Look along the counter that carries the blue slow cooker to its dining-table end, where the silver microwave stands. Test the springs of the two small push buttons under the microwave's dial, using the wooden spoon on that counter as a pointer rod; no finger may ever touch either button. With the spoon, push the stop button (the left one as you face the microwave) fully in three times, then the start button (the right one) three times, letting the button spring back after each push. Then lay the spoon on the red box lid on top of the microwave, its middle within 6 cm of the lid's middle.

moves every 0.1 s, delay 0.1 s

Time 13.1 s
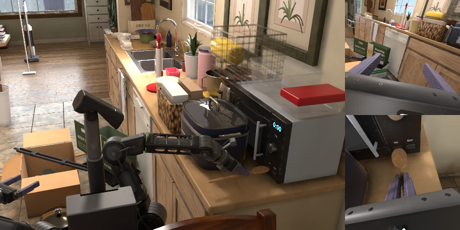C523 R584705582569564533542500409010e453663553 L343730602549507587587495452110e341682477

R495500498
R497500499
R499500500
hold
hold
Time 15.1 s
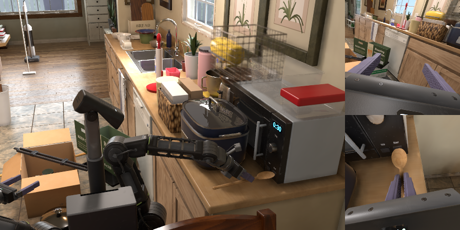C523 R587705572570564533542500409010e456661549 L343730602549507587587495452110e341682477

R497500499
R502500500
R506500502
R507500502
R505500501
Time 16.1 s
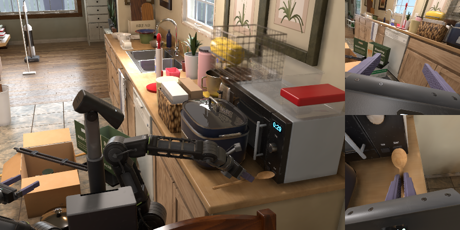C523 R587705572570564533542500409010e456661549 L343729602549507587587495452110e341682477

R497500499
R501501500
R506500501
R507500502
R505500501
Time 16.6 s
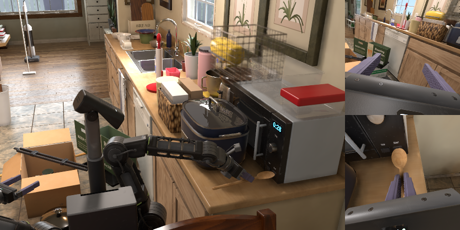C523 R587705572570564533542500409010e455661549 L343730602549507587587495452110e341682477

R505500501
hold
hold
R499500500e496503504
R493498498
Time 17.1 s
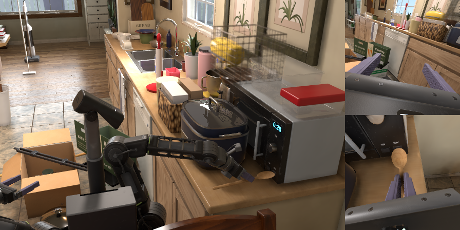C523 R587705572569564533542500409010e456661549 L343730602549507587587495452110e341682477

R487490495
R484481494500498500500
R486470493500497500500
R488461493500496499500
R492455493501495499500
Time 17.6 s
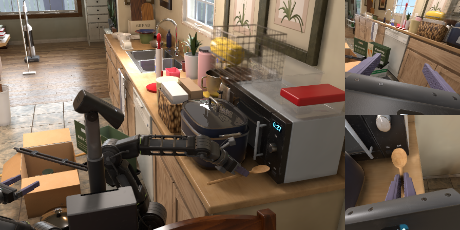C523 R580695569570563535545500411010e450664549 L343730602549507587587495452110e341682477

R496452495501494499500
R501454496501493498500
R503459497501493498500
R503470498501495499500
R502482500501498499500
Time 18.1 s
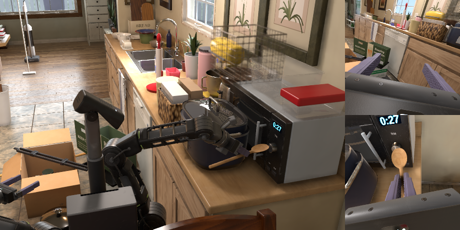C523 R578671566566561544555500416010e454661544 L343729602549507587587495452110e341682477

R502491500
hold
hold
hold
R500499501500499500500 L501499500
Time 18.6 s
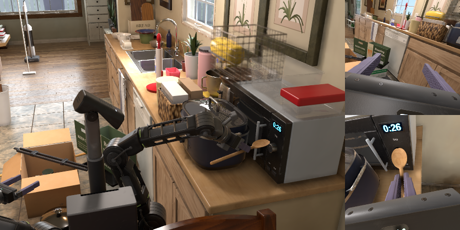C523 R579667566567560545556500417010e456660543 L343729602549507587587495452110e341682477

R500496501e501496502 L501496500e500496500
R501492500e500491503 L500490500e500491500
R501487500e500486501 L500485500e500486500
R501482500e500482500 L501482500e500482500
R501477500e501479500 L501478500e501479500
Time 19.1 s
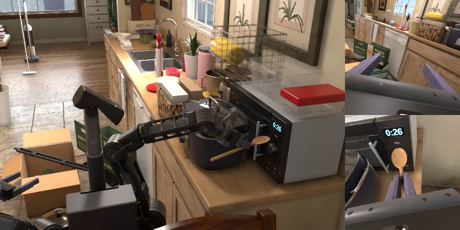C523 R579663566566560545556500417010e457656543 L343725602549507587587495452110e341678477

R501474500e502479500 L501474500e503476500
R500477500e501480500 L501476500e502478500
R501481500e499480500 L500480500e500480500
R501481500e499480500 L500480500e499481500
R501480500e500480500 L501479500e500480500
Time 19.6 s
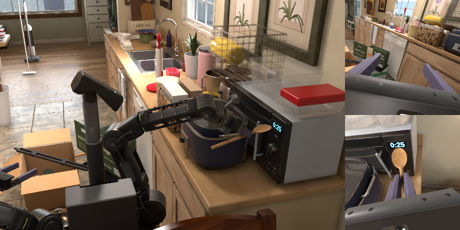C523 R579650566566560545556500417010e457645543 L343712602549507587587495452110e342666477

R501479500e500480500 L501479500e500480500
R501480500e499480500 L501480500e499480500
R500480500e499480500 L500480500e499480500
R500479500e500480500 L500478500e500480500
R501480500e500480500 L500479500e500480500
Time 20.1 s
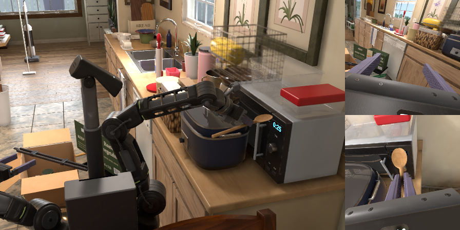C523 R579638566566560545556500417010e457634543 L343701602549507587587495452110e342655477

R501480500e500480500 L501480500e500480500
R501481501e499480500 L501480501e499480500
R501481500e499480500 L501480500e499480500
R501480500e499480500 L501480500e500480500
R501478500e500480500 L501479500e501480500
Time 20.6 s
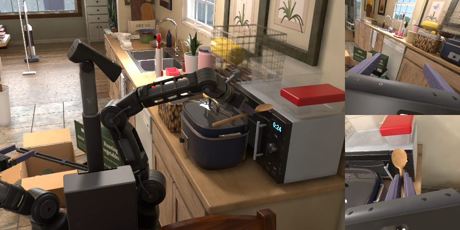C523 R579627566566560545556500417010e457622543 L343689602549507587587495452110e342644477

R501480500e500480500 L500479500e500480500
R501481500e499480500 L500480500e499480500
R501480500e499480500 L501480500e499480500
R500480500e499480500 L501480500e500480500
R501481500e499480500 L501480500e500481500
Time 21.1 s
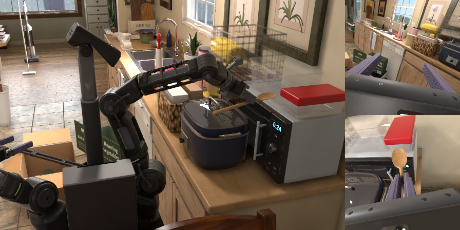C523 R579616566566560545556500417010e457611543 L343678602549507587587495452110e342632477

R501484500e498481500 L501483500e498482500
R501488501e497483500 L501488500e497486500
R500493501e498490500 L500493500e498492500
Re499497500
hold
